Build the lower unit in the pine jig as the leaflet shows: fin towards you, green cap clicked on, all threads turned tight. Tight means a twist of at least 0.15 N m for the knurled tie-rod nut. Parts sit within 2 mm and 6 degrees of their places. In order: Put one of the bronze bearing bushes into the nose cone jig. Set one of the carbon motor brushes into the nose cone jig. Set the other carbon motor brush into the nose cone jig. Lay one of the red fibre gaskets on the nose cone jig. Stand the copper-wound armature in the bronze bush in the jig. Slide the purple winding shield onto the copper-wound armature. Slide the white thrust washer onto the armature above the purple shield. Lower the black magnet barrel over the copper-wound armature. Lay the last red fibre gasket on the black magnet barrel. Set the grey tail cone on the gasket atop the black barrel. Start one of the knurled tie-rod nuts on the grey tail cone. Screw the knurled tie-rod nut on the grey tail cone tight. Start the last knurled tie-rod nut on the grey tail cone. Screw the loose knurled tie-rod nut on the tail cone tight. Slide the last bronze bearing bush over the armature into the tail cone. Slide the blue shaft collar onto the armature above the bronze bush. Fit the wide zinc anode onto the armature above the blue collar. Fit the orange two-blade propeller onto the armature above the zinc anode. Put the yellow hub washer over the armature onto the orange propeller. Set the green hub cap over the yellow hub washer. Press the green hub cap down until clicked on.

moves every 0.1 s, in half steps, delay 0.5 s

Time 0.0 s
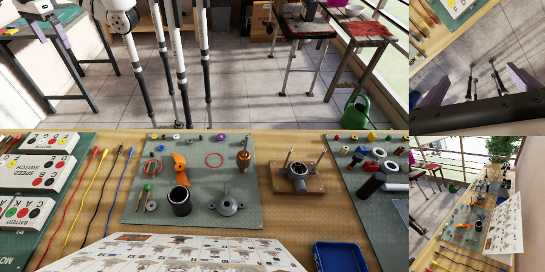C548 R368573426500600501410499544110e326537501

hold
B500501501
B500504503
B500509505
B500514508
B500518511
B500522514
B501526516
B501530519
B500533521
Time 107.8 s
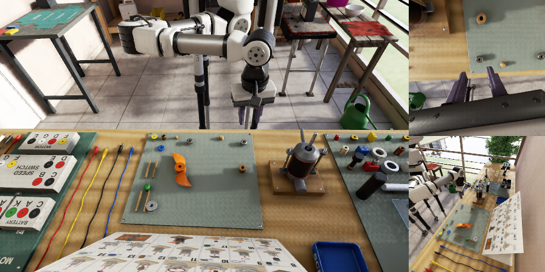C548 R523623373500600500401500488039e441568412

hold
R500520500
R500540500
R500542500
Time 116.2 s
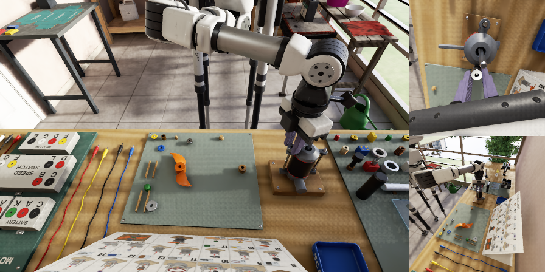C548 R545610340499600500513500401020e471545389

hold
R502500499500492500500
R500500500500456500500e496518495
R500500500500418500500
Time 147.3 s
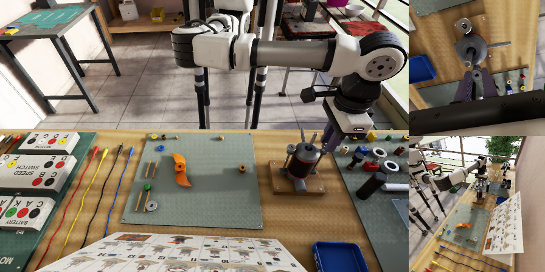C548 R566608338500600500505500600020e486559377

hold
R498508501
hold
hold
R498500501
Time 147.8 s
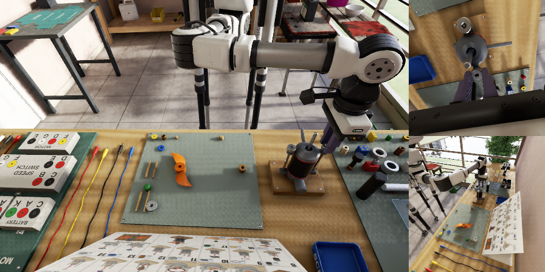C548 R566609338500600500505500600020e486559377

R500502500
R500504500
R500506500
R500508500
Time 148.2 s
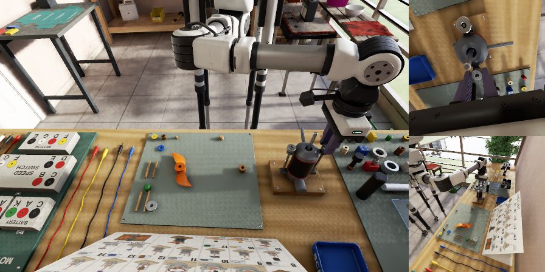C548 R566610338500600500505500600020e486559377

R500510500
R500510500501500498500
R500508500
R500508500500500500500
R500506500
hold
R499506498
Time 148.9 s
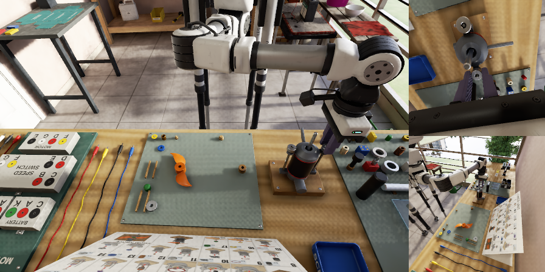C548 R566610338500600500505500600020e486559377

hold
R498506501
hold
R501506502
hold
R502506499
hold
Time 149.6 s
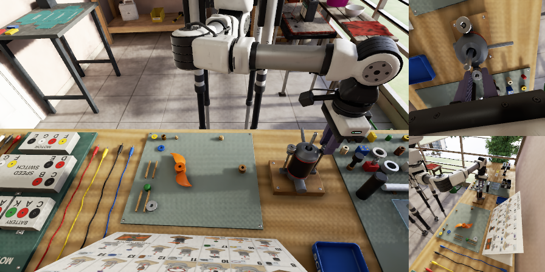C548 R566610338501600500505500600020e485560377

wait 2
R501506496
hold
R499506496
hold
R496508495
hold
R495506497
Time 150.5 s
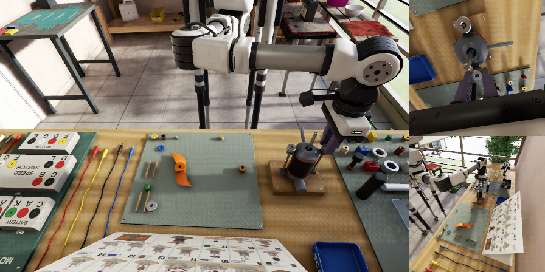C548 R566610338500600500505500600020e486560377

hold
R494506500
hold
R494506502
R495508504
R497506503
R497506505
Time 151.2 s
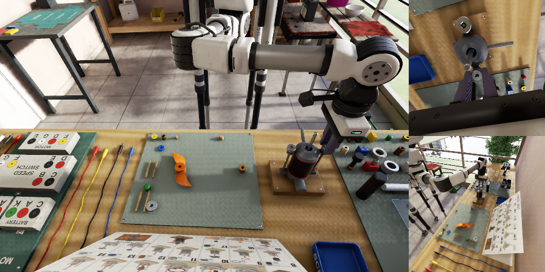C548 R566610338501600500505500600020e485560377

R500500500500500500500
hold
hold
hold
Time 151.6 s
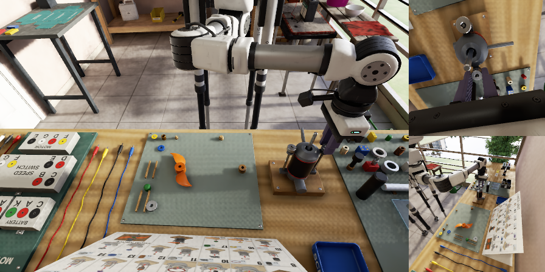C548 R566610338501600499505501600020e485560378

hold
R498500501502544499490
R500500500502588499500
R500500500502606499500
R500500500502606499500
R498500499503606497500
R499500498503606497500
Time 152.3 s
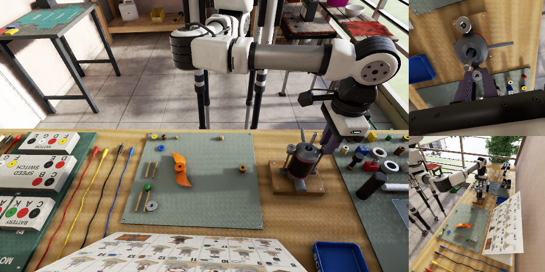C548 R566610338501600499508501600020e485559378

R499500498504608499500
R499500498502608499500
R499500498502608499500
R498498499502606499500
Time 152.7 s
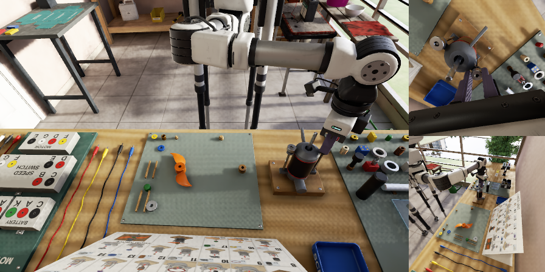C548 R566610338501600499575500566020e485555379

R498498499501606498500e498482507
R498498499501608498500
R498498499502608499500
R498498499504606499500e500500500
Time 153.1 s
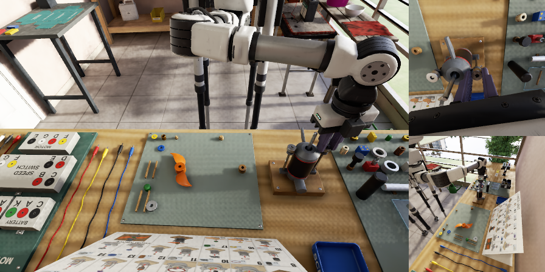C548 R566610338501600499600499493020e485550380

R498498499504606499500e498508499
R498498499502600499510
R498498499500564500509
R498498501500524500500
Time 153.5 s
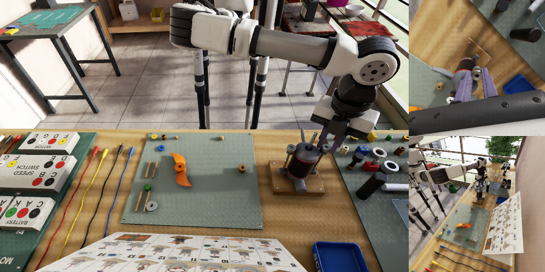C548 R566610338502600499565498424020e486546381

hold
R498500501500492500500
R500500500501456502500
R500500500499418502500
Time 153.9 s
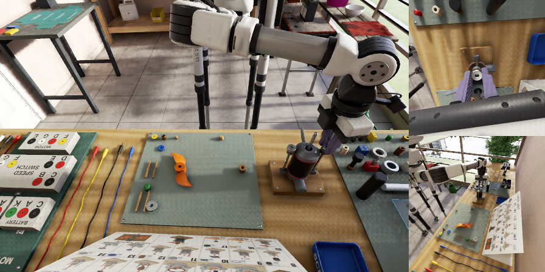C548 R566610338502600499497499400020e486545381

R502500499498398501500
R500502500498394501500
R500500500496394501500
R500500500496394501500
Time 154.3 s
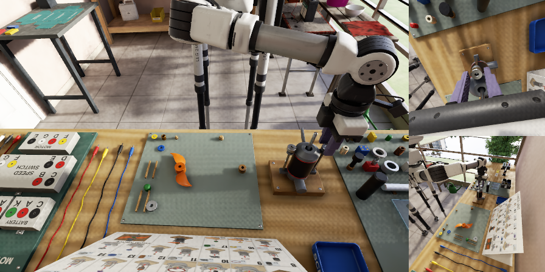C548 R566610338502600499499499400029e486546381

R500500500498394501500e498528492
R499502498499394502500
R499502498496394501500
R500502500496394501500
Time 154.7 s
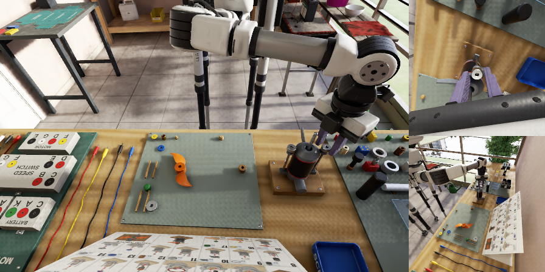C548 R566610338502600500566499425029e485551380

R500502500498394501500
R499502498498394501500
R499502498496394501500
R500500500496394501500
